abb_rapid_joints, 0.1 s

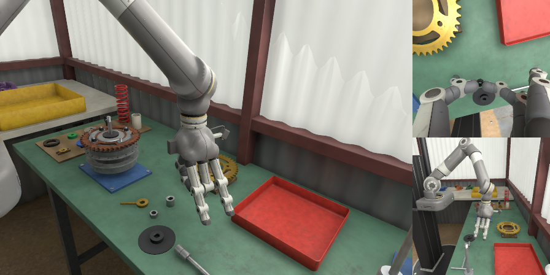R joints -29 45 -56 119 35 51 29, 497 -161 823, -2 -8 -100, -16 -98 8, 6, tips 0 -18 158, 30 108 170, 0 12 160, -30 103 173. Torso joints 704. Base. Camera 140 -581 1243, 61 66 -44, 75 -66 5
MoveAbsJ [-29.0,44.6,-56.4,118.8,34.8,50.7,29.1], vmax, fine, tool0;
g_MoveTo 6.2;
Set_thumb [0.0,-17.6,158.4];
Set_index [30.3,108.0,170.3];
Set_middle [0.0,11.8,160.1];
Set_ring [-30.3,103.0,173.4];
Set_torso [704.5];
Set_base [0.0,0.0,0.0];

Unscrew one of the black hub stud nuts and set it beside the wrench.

MoveAbsJ [-24.1,48.5,-51.6,118.0,41.3,45.1,25.4], vmax, fine, tool0;
g_MoveTo 0.0;
Set_thumb [0.0,-8.7,152.4];
Set_index [30.3,108.6,169.8];
Set_middle [0.0,-2.2,151.9];
Set_ring [-30.3,107.9,170.0];
Set_base [-0.1,0.0,0.0];
